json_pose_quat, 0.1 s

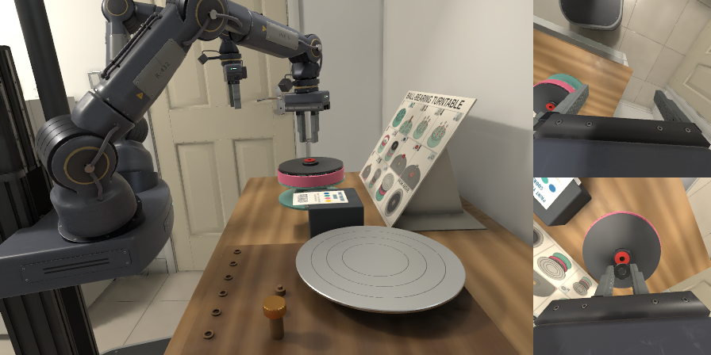R 562 16 173, 0 0 -100, -67 74 0, 26. L 402 264 266, 0 0 -100, 0 100 0, 110. Base. Camera 282 -843 329, 17 95 -28, 98 -20 -8
{"right": {"position": [0.562, 0.016, 0.173], "rotation": [0.000, 0.358, -0.934, -0.001], "gripper": 0.026}, "left": {"position": [0.402, 0.264, 0.266], "rotation": [0.001, 0.000, -1.000, 0.000], "gripper": 0.110}, "base": [0.000, 0.000, 0.000]}

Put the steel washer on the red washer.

{"right": {"position": [0.562, 0.016, 0.159], "gripper": 0.001}}
